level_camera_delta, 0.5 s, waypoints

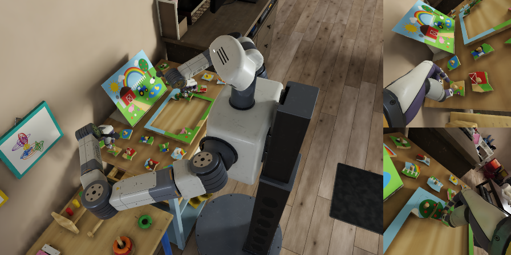R -76 1060 1200, 2 100 4, 50 -5 86, 1, tips 16 36 124, 16 58 125, 7 45 63, -10 43 56, -22 42 51. L -411 1051 873, 0 100 4, -9 4 -100, 9, tips 15 -30 124, 15 -63 125, 7 -44 74, -10 -40 66, -21 -39 60. Base. Camera 1108, -4 74 67, 100 5 0

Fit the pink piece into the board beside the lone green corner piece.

R500507498500502500499t502511497i502489496m500500500r500499500l501500500 L501520500500500500496t500495499i500504499m500500500r500500499l501500499 B500500500
